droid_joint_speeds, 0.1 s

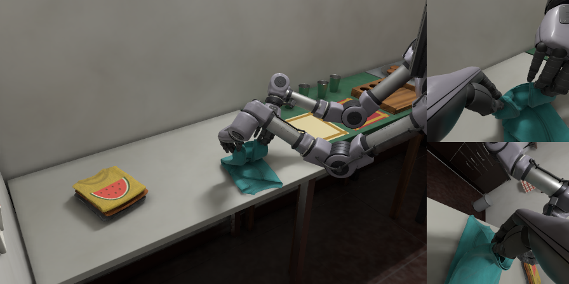R joints 34 -9 74 -141 97 78, 557 30 925, 32 21 -92, -33 94 10, 0, tips 13 40 124, 21 51 125, 5 53 127, -11 47 122, -28 48 110. L joints 40 -4 79 35 -88 -24, 642 104 929, -8 -31 -95, -76 63 -14, 0, tips 14 -41 125, 21 -50 126, 5 -52 126, -11 -47 121, -28 -48 110. Torso joints 428. Base. Camera 322 1293 1703, 28 -81 -52, -95 -32 -2

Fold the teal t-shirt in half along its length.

[-0.05, -0.05, 0.05, -0.04, -0.01, 0.00, 0.99, 0.000, 0.000, 0.000, 0.000, 0.000, 0.000, 0.000, 0.000, 0.000, 0.000, 0.000, 0.000, 0.000, 0.000, 0.000, -0.07, 0.04, 0.06, 0.04, 0.00, -0.01, 1.00, 0.000, 0.000, 0.000, 0.000, 0.000, 0.000, 0.000, 0.000, 0.000, 0.000, 0.000, 0.000, 0.000, 0.000, 0.000, 0.000, -0.002, 0.003, 0.00]
